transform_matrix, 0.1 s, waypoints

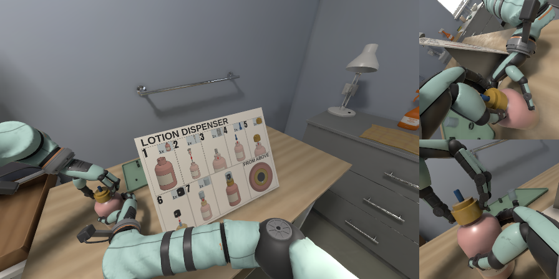R 461 347 63, 19 91 -36, 98 -20 1, 60, tips 13 4 104, 17 76 105, 4 76 105. L 462 350 125, 0 0 -100, -32 95 0, 33, tips 14 -16 105, 18 -63 105, 4 -62 105. Base. Camera 235 15 463, 83 12 -54, 13 -99 -3
right matrix: 0.065 0.980 0.187 0.461 0.356 -0.197 0.913 0.347 0.932 0.007 -0.362 0.063; gripper: 0.060; thumb: 0.013 0.004 0.104; index: 0.017 0.076 0.105; middle: 0.004 0.076 0.105
left matrix: -0.947 -0.321 -0.001 0.462 -0.321 0.947 -0.003 0.350 0.002 -0.002 -1.000 0.125; gripper: 0.033; thumb: 0.014 -0.016 0.105; index: 0.018 -0.063 0.105; middle: 0.004 -0.062 0.105
base: 0.000 0.000 0.000

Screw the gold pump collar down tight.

right matrix: 0.063 0.981 0.184 0.460 0.354 -0.194 0.915 0.348 0.933 0.008 -0.360 0.063; gripper: 0.045; thumb: 0.015 0.050 0.091; index: 0.017 0.043 0.099; middle: 0.005 0.059 0.103
left matrix: -0.947 -0.322 -0.002 0.462 -0.322 0.947 -0.004 0.349 0.004 -0.003 -1.000 0.125; gripper: 0.018; thumb: 0.012 -0.024 0.104; index: 0.018 -0.057 0.105; middle: 0.003 -0.060 0.104
